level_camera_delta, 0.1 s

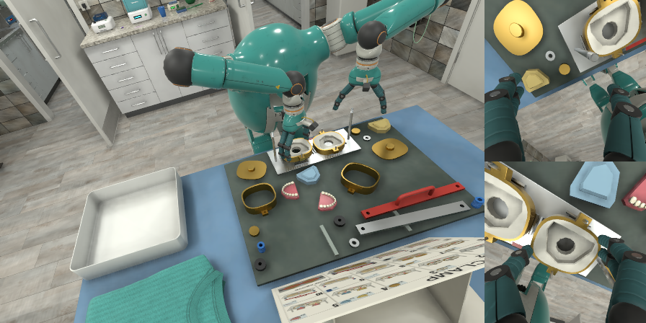R 74 618 668, 1 100 -1, -70 0 -72, 99, tips 0 -59 146, 12 56 147, -12 58 147. L 300 559 757, -1 100 0, -95 -1 30, 126, tips 0 75 145, 12 -74 146, -12 -74 146. Base. Camera 686, -13 70 71, 98 18 0

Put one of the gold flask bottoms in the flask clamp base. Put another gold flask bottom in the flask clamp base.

R500505500500500500485t500539496i500469499m500469499 L500500500t500500500i500500500m500500500 B500500500
